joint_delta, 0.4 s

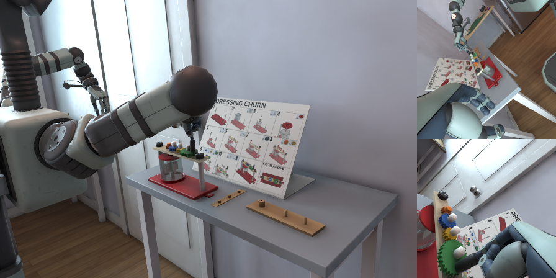R joints 136 58 58 130 35 7 -57, 473 -121 189, 24 19 -95, 73 61 30, 0, tips 18 37 67, 14 41 105, 5 37 63, -8 33 55. L joints 158 57 29 83 76 -64 -148, 415 376 229, 1 0 -100, -17 99 0, 25, tips 13 -20 104, 20 -58 105, 5 -58 105, -8 -34 55. Torso joints 681. Base. Camera -184 -902 469, 66 70 -27, 72 -69 -7

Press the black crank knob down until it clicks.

R480502487503486515485500t501500500i500500500m500500500r500500501 L495497500496498498500499t499500500i500501500r500500500 B500500500
